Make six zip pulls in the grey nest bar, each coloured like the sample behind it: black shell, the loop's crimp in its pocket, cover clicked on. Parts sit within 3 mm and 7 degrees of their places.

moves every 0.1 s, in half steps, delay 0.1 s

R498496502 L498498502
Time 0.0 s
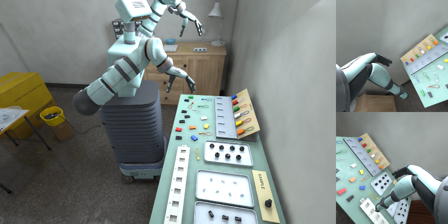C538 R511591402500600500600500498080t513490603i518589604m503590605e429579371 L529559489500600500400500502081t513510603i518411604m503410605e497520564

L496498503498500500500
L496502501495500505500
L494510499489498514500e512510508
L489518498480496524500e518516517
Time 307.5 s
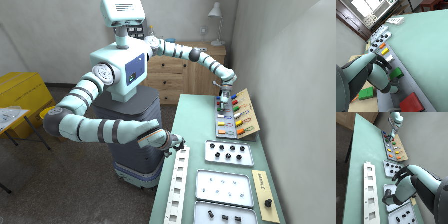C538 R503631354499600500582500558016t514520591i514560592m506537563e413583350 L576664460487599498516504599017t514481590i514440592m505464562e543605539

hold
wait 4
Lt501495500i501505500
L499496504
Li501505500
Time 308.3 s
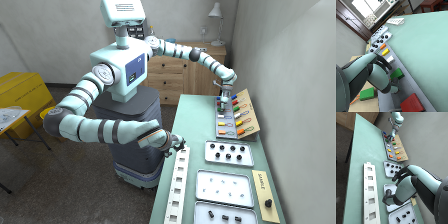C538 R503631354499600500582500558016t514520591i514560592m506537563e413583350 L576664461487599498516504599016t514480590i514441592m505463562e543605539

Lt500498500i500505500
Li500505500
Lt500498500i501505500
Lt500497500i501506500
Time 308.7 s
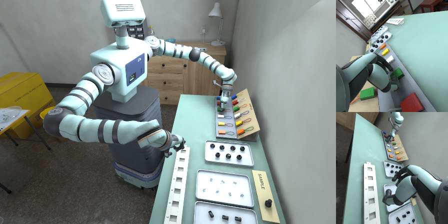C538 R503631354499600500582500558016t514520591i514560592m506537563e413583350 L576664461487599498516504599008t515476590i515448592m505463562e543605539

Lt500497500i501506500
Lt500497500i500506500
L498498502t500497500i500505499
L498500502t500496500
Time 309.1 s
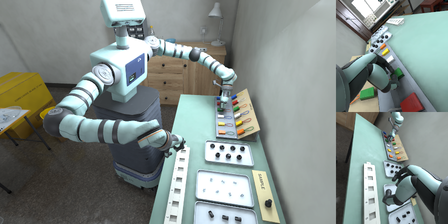C538 R503631354499600500582500558016t514520591i514560592m506537563e413583350 L576664461487599498516504599001t515473591i516455592m505463562e543605539

L498502502t500496500
L498504502t500495500
L498506500t500495500
L498512500t500495500
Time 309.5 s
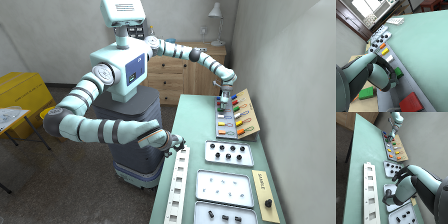C538 R503631354499600500582500558016t514520591i514560592m506537563e413583350 L576665461487599498516504599000t515469591i516457592m505463562e543605539

L498522502t500498500
L496532503t501492495i502509494m500500499
L498538502t503483489i504517488m500500497
L498538502t504477484i505521483
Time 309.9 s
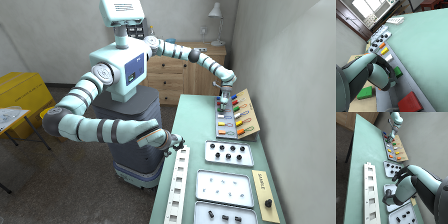C538 R502631354500600500582500558016t514520591i514560592m506537563e414583350 L576666461488599497516505599000t515466589i516457590m505463562e542607538

Lt504477485m500500497
L498538502502502502500m500500497
hold
Lm500500497
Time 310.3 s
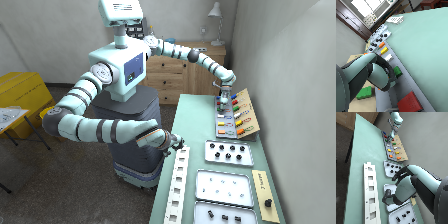C538 R502631354500600500582500558016t514520591i514560592m506537563e414583350 L576666461488599498516504599000t515466588i517458589m505463557e542607537

Rt500497500i499502500 L498534502t504478486i504520485m500500498
Rt500492500i499508500 L498512502t503486501i501512501m500501500
Rt499487503i499513504 L498484502t500513517i497482518m500500504
Rt499485509i499516511 L498444502500496500500t495537515i496456514
Rt499485512i499517512 L497408505500490498500t498543509i497455508m500500503
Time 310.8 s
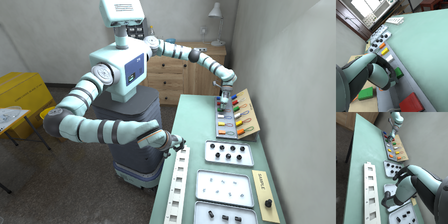C538 R503632354499600500582500558027t513512592i513567593m506537563e414584350 L576664460488599498517504599000t515466595i516458596m506464557e543605538

Rt502483509i500515507 L493386505499488496500t499532500i499467497m500500504e508430533
Rt502487504 L490384510499486496500t501516497i500488497
Rt500493500i501504499 L480396524501486496500i500496499
L467412541501486496500
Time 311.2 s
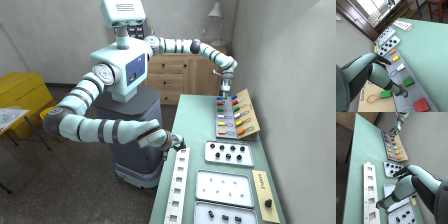C538 R502631354500600500582500558058t514492604i512588604m506537563e413583350 L575643461491600498508503600058t513508604i513412603m506464562e544592547

L451440564502486498500
Rt499499500 L438468581500486498500
Ri500503499 L434484588500486498500
L432492591502486498500e445458586
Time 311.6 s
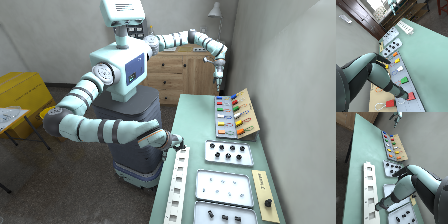C538 R503631354499600500582500558059t513490603i513586605m506537563e413583350 L566629474495600497496503600061t513511603i513411604m506464563e539580565

L430496589504486497500
L431498587504486497500
L435500584502486500500
L438500581502486500500
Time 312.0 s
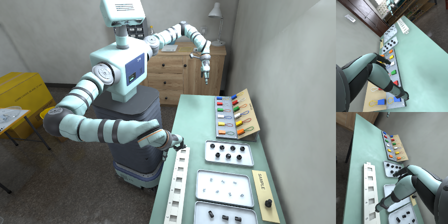C538 R503631354499600500582500558060t513489603i513588604m506537563e414583350 L551628493498600498485502599061t513511603i513411604m506464563e524571584

L446500569504488499500
L456500557504492499500
L469500541502494500500
L479500527
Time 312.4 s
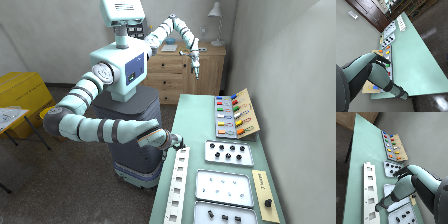C538 R502631354499600500582500558060t513489603i513588604m506537563e414583350 L539628508500600499476501597061t513511603i513411604m506464563e507561595

L489500514
hold
hold
hold
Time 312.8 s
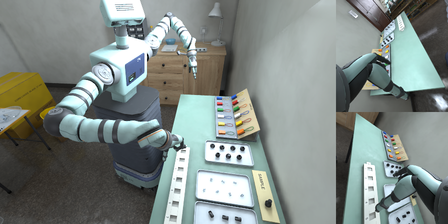C538 R503631354499600500582500558060t513489603i513588604m506537563e414583350 L536629512500600500475500597061t513511603i513411604m506464563e502559596

hold
hold
hold
hold
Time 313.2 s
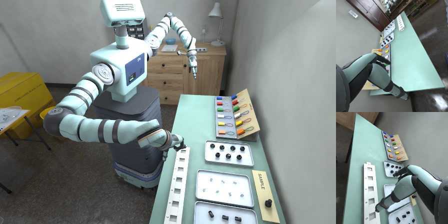C538 R503631354499600500582500558060t513489603i513588604m506537563e414583350 L536629512500600500475500597061t513511603i513411604m506464563e502559596

hold
hold
hold
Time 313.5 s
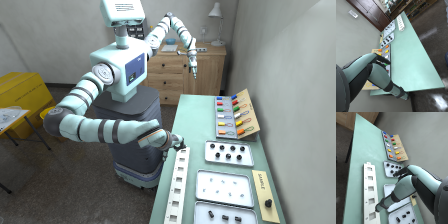C538 R503631354499600500582500558060t513489603i513588604m506537563e414583350 L536629512500600500475500597061t513511603i513411604m506464563e502559596

hold
hold
hold
hold
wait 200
done
